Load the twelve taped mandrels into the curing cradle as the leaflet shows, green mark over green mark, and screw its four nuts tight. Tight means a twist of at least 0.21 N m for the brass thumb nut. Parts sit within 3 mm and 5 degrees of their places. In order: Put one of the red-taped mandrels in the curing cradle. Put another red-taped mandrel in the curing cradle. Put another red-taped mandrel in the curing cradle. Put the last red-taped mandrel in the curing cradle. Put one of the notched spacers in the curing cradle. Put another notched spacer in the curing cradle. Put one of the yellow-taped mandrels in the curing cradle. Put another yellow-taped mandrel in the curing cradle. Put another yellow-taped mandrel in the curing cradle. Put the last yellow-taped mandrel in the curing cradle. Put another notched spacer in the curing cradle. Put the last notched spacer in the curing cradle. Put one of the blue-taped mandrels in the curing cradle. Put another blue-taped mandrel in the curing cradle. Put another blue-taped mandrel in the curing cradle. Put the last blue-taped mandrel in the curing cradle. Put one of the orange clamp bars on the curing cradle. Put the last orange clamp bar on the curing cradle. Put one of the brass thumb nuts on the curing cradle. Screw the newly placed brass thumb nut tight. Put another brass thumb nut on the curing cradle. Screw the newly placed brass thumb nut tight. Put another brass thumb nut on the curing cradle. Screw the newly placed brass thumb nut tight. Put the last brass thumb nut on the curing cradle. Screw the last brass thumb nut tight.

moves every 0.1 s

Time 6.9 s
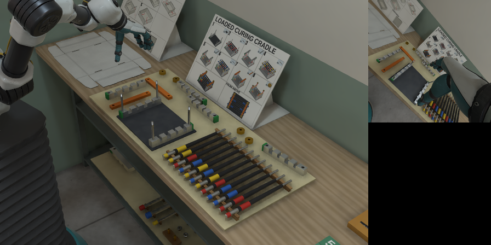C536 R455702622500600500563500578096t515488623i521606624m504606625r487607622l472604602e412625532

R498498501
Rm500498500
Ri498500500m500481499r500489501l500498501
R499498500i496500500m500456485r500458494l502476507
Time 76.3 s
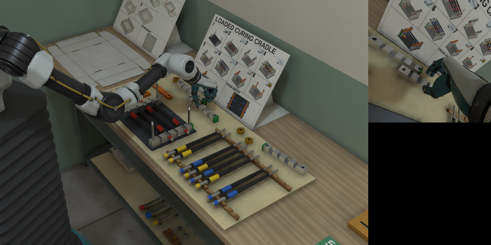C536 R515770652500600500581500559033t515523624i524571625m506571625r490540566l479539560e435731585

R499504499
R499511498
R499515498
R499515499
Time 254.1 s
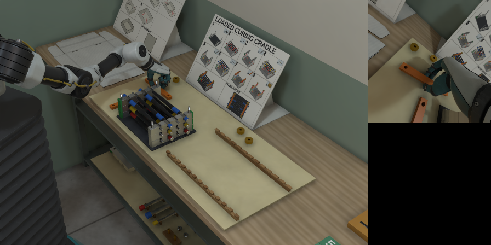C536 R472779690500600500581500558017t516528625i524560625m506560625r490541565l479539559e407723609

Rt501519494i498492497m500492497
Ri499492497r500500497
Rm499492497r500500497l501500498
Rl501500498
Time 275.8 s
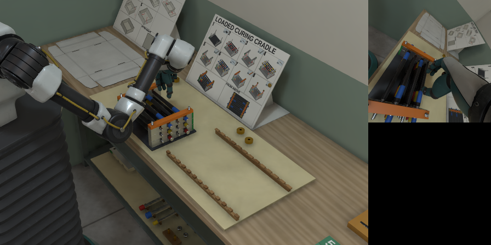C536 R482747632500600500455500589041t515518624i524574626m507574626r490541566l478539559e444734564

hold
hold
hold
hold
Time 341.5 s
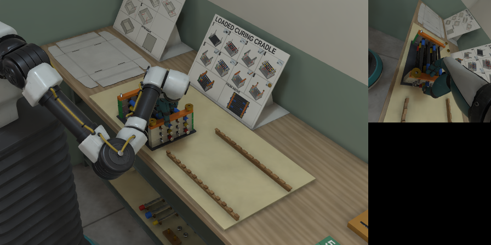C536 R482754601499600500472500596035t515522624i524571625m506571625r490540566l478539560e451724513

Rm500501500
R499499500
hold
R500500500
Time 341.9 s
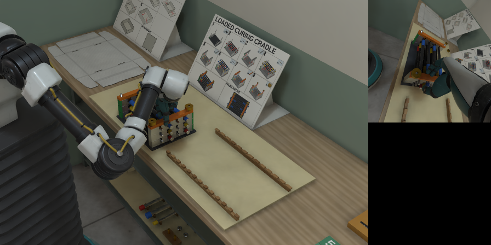C536 R481754601499600500472500596035t515522624i524572625m506572625r490540566l478539560e450724513

hold
hold
hold
R487498505500498499500
R474498508500497499500
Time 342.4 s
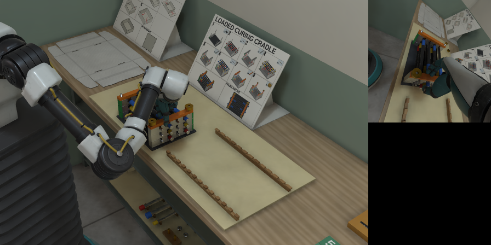C536 R480754602500600500471500596035t515522624i524572625m506572625r490540566l478539560e450724513

R461499501499496500500
R457499490499496500500
R463499482500497500500
R474498480501497500500t507507500
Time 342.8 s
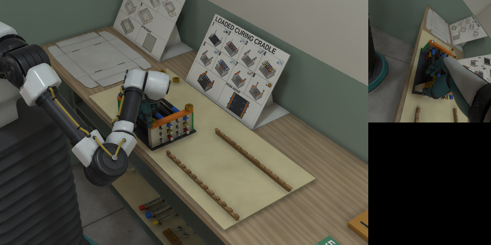C536 R465754598501600499466501594038t514520625i524572625m506572625r490540566l478539560e447721504

R493498483500497501500t502502500
R513499488500496501500
R529499498500497500500t499500500
R537499508500497500500
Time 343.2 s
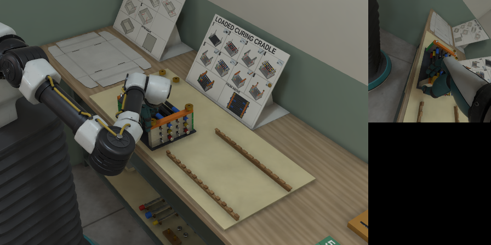C536 R468754593500600500462501592037t516522625i524572625m507574626r490540566l478539560e454703497

R536499516500497500500
R527500520499497500500m498490498
R515500520499497499500i498493500m500494499
R496499511i499494500m500499500
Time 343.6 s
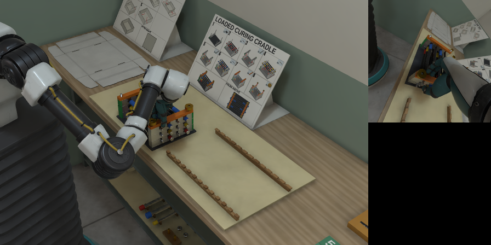C536 R479755600500600500457500591036t515522625i524573625m506572625r490540566l478539560e451724514

R482498499i500499500
R479499492
R483500493m500501500
R490500497
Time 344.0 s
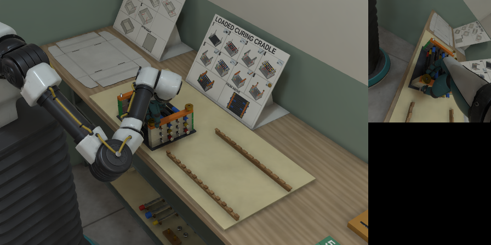C536 R472755598501600499457501590035t515522625i524572625m506572625r490540566l478539560e450722509

hold
hold
R500499501
hold
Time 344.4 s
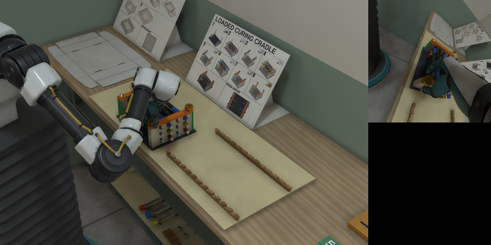C536 R471755598501600499457501590036t515522625i524572625m506572625r490540566l478539560e450721508

hold
Rt500506500i500495500m500495500
hold
Rt500506500i500495500m500495500
Rt500502500i500495500m500495500
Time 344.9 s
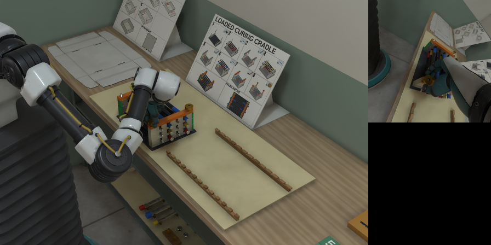C536 R471755598501600499457501590026t515526625i524567625m506568625r490540566l478539560e450721508

Rt500500499i500495500m500495500
Rt501508498i499497499m500497499
Rt502524492i498490497m500491496r500500498l501501498
Rt504538484i497484494m499485492r500500497
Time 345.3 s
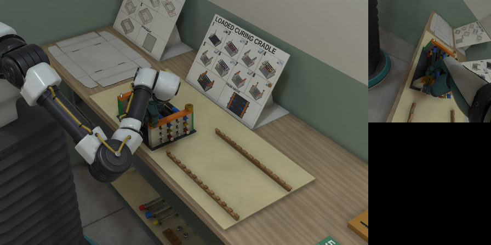C536 R471755598501600499457501590022t515528624i523565625m506565625r490540565l479539559e450721508

R499499500500502500500t505541480i497481492m499482491l501500497
R499498501500514500500t506540481i497480492m499481491r500500497l500500497
R499498501500526500500r500500497
R499498501500533500500r500500497l500500498
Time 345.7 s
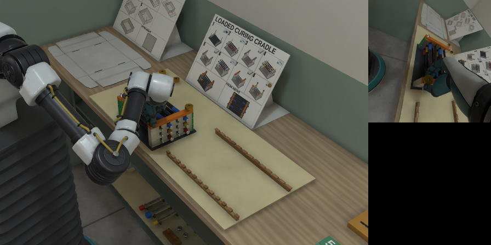C536 R471755598500600499480501598021t513529624i523565625m506566625r490540561l479540555e449719503

R499498501500532500500r500500497l501501498
R500498502501523499500
R500498501500513499500r500501497l500501498
R500498501500507500500
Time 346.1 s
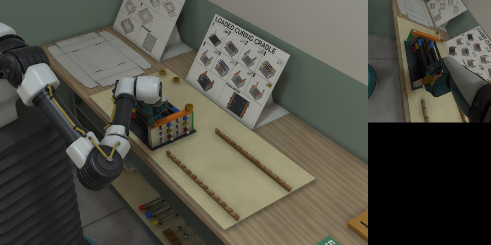C536 R471755598500600500508500600021t510530623i523565625m506566625r490541558l479541553e445720500

R500498501500506500500t512539482l500500498
R499499501500499500500
Rt513539481m499479490r500501499l500501499
hold
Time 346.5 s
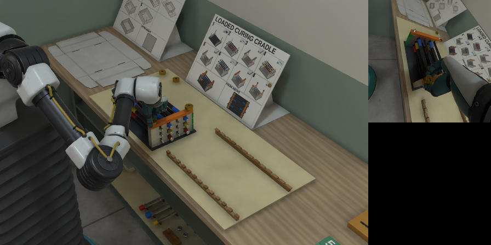C536 R471755598500600500507500600020t515530624i523564625m505566625r490542557l478542551e444720500

hold
Rt507539481i498481493r499501499
R501499501499502500500
R502499502500507500500
R503499502500512499500
R503498502500515499500
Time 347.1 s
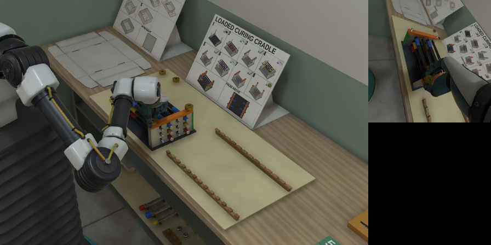C536 R471755598500600500516500599020t515530624i525563625m505566625r490542556l478542551e442723501

R503499502499515500500
R502499502499509500500
hold
hold
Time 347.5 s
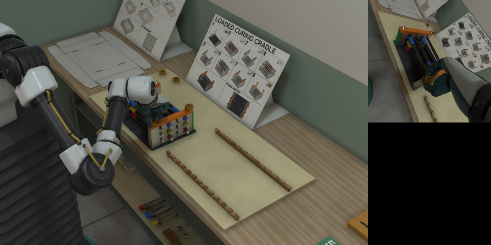C536 R471755598500600500529500596019t514530624i525563625m505565625r490542556l478542551e438729503

hold
hold
R502499502500506500500
R503499501500511500500
R502499502500514500500
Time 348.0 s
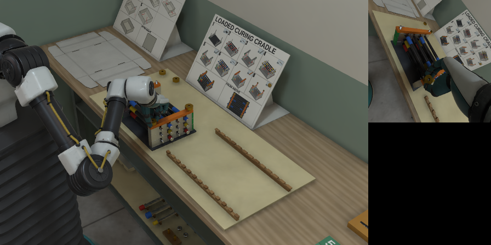C536 R471755598499600500535500594019t513530624i525563625m505565624r490542556l478542551e435731505

R502499502499514499500
R502499502499514499500
R502499501499514499500t511539481i495481492m500481491r500501500
R502499501500509500500
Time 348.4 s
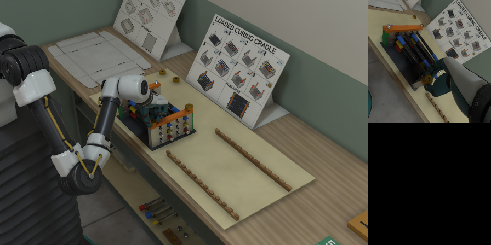C536 R471755598500600500550500587019t512530624i525563625m505565625r490542556l478542551e426741513

hold
R502499501499501500500
hold
R502499501
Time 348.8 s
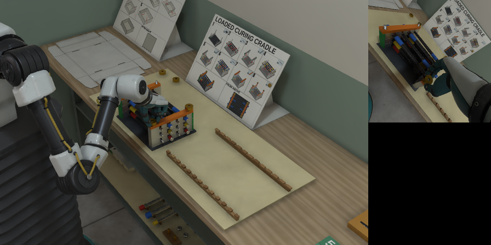C536 R471755598499600500555500584020t512529624i524564625m505565624r490543556l478542551e425742515

hold
hold
R500499501500500500500t512539481
hold
hold
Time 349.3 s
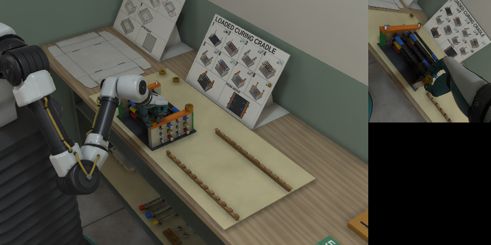C536 R471755598499600501554500584020t512530624i523564625m505565624r490543556l478542551e425742514

hold
R499499501500500500500
hold
Rt513539481i497480492
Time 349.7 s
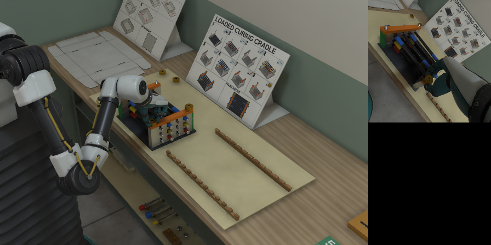C536 R471755598499600501554499584020t512530624i523564625m505565625r490543556l478542551e426741513

hold
R499499501500500500500
hold
hold
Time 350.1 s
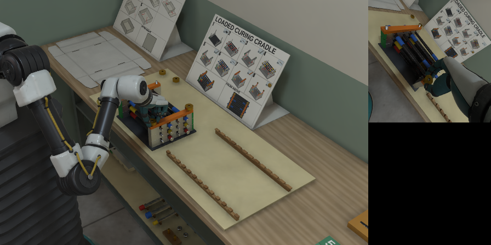C536 R471755598499600501553499585020t513530624i523564625m505565625r490543556l478542551e426741513

hold
Rt511532487i497483494m501485493
Rt504513497i499494498m501494498
Rt500499500i500501500m500501500
Rt500497500i500503500m499503500
Rt501496500i500505500m499504500
Rt502492500i500507500m500507500r500500503l500500502
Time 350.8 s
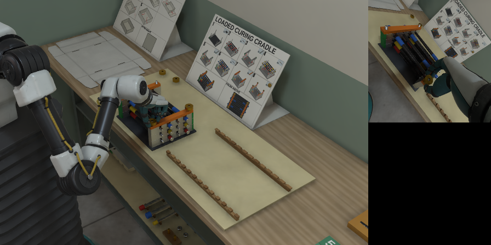C536 R471755598499600501553499585027t512526624i524567625m504568625r490543556l478542551e426741513

Rt502494500i500506500m501505500r500498506l500500503
Rt502497500i500502500m502501500r500499504l500499503
Rt501501500i500499500r500497504l501498506
Rr500498504l501497504
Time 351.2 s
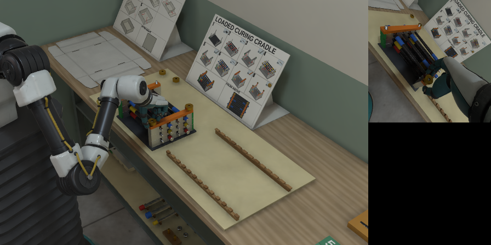C536 R471755598499600501554500584036t514521624i524572625m506572625r490541561l478540555e426741513

Rl501499503
Rl500500502
Rr500501502
hold
hold
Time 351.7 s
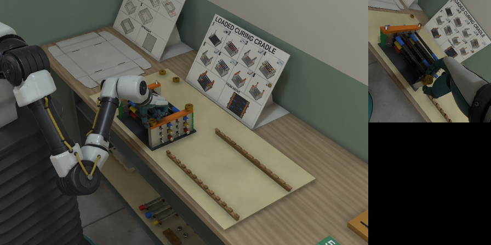C536 R471755598499600501554500584034t515522624i524571625m506572625r490540566l478539560e426741513

R501493501499501499500t500497500i500504500m500503500
R503487501499502499500
R502480503i500503500
R502478505499501500500
